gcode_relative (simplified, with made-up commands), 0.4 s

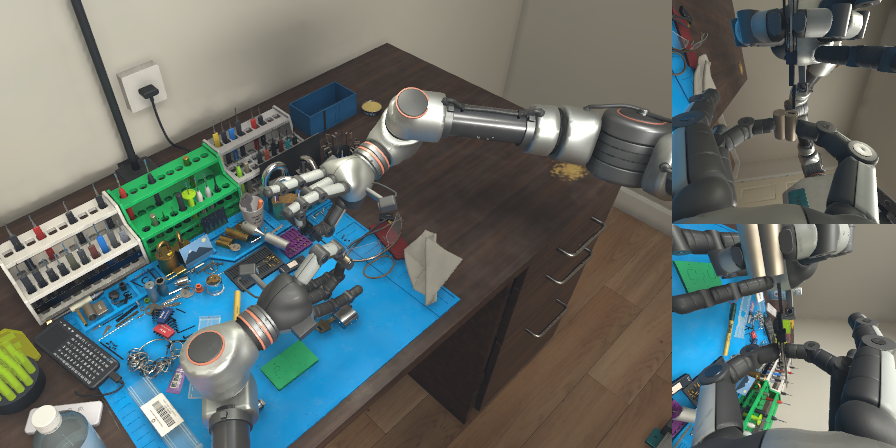R 698 44 949, -1 96 -29, -1 29 96, 2, tips 0 -13 129, 23 78 145, 0 6 130, -23 85 143. L 613 27 942, 1 -99 11, -12 11 99, 19, tips 0 21 128, 23 -77 145, 0 -16 131, -23 -77 145. Base. Camera 210 385 1555, 54 -46 -71, -67 -74 -2

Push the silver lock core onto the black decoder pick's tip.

T1 G91 G1 X-1.1 Y-0.1 Z-0.5 A0.1 B-0.3 C0.3 S0.0
T1 M100 (middle) 0.0 1.4 1.9
T2 G91 G1 X0.0 Y0.0 Z0.0 A0.0 B0.0 C0.0 S4.6
